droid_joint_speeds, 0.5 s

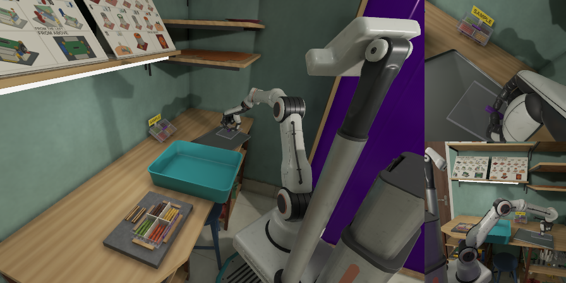R joints 29 31 74 18 65 -84, 721 -236 57, 0 1 -100, 93 36 0, 0, tips 24 52 154, 26 80 157, 9 63 89, -14 59 80, -31 59 72. Torso joints 316. Base. Camera -177 585 652, 69 -52 -49, -58 -81 4

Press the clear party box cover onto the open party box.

[-0.23, -0.63, 0.64, -0.03, -0.17, 0.31, 1.00, 0.000, 0.000, 0.000, 0.000, 0.000, 0.000, 0.000, 0.000, 0.000, 0.001, 0.003, -0.001, 0.000, 0.000, 0.000, 0.000, 0.000, 0.000, 0.000]
